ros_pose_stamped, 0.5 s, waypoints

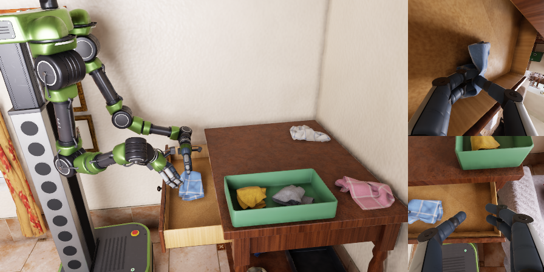R 427 -296 874, 57 -3 -82, -4 -100 1, 34, tips 0 -26 145, 12 25 147, -12 25 146. L 492 18 701, -1 -68 -74, -10 -73 67, 0, tips 0 5 141, 12 -6 145, -12 -5 144. Base. Camera 409 -1308 1542, 12 89 -43, 99 -16 -5
right_pose: {position: {x: 0.4270, y: -0.2965, z: 0.8742}, orientation: {x: 0.954, y: -0.016, z: 0.298, w: 0.009}}
right_gripper: {position: 0.0345}
right_thumb: {thumb_x: 0.0000, thumb_y: -0.0264, thumb_z: 0.1453}
right_index: {index_x: 0.0115, index_y: 0.0250, index_z: 0.1466}
right_middle: {middle_x: -0.0115, middle_y: 0.0254, middle_z: 0.1465}
left_pose: {position: {x: 0.4923, y: 0.0184, z: 0.7010}, orientation: {x: 0.931, y: -0.050, z: 0.015, w: 0.362}}
left_gripper: {position: 0.0000}
left_thumb: {thumb_x: 0.0000, thumb_y: 0.0055, thumb_z: 0.1415}
left_index: {index_x: 0.0115, index_y: -0.0059, index_z: 0.1445}
left_middle: {middle_x: -0.0115, middle_y: -0.0051, middle_z: 0.1439}
base: {forward: 0.0000, left: 0.0000, turn_left: 0.000}

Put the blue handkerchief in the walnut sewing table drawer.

right_pose: {position: {x: 0.4271, y: -0.2967, z: 0.8740}, orientation: {x: 0.953, y: -0.018, z: 0.303, w: 0.004}}
right_gripper: {position: 0.0336}
right_thumb: {thumb_x: 0.0000, thumb_y: -0.0265, thumb_z: 0.1455}
right_index: {index_x: 0.0115, index_y: 0.0258, index_z: 0.1471}
right_middle: {middle_x: -0.0115, middle_y: 0.0251, middle_z: 0.1460}
left_pose: {position: {x: 0.4928, y: 0.0537, z: 0.6660}, orientation: {x: 0.934, y: -0.044, z: -0.002, w: 0.354}}
left_thumb: {thumb_x: 0.0000, thumb_y: -0.0163, thumb_z: 0.1275}
left_index: {index_x: 0.0115, index_y: 0.0134, index_z: 0.1346}
left_middle: {middle_x: -0.0115, middle_y: 0.0128, middle_z: 0.1345}
base: {forward: -0.0001, left: 0.0001, turn_left: 0.000}
